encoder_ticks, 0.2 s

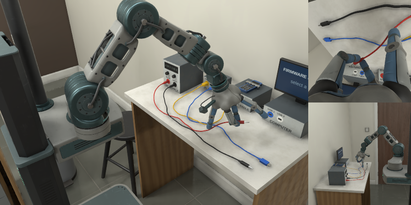R joints 106 -92 33 102 10 21 -58, 490 -332 80, 35 -25 -90, 76 64 12, 4, tips 0 -10 155, 107 0 152, 0 13 157, -98 0 156. Torso joints 584. Base. Camera -217 -859 701, 47 71 -53, 81 -58 -5
3257,997,2429,3207,2158,2284,1390,4,0,-10,155,107,0,152,0,13,157,-98,0,156,584,0,0,2048

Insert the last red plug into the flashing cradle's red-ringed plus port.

3246,994,2430,3208,2131,2256,1326,0,0,22,130,107,0,151,0,-37,108,-97,0,156,584,0,0,2048
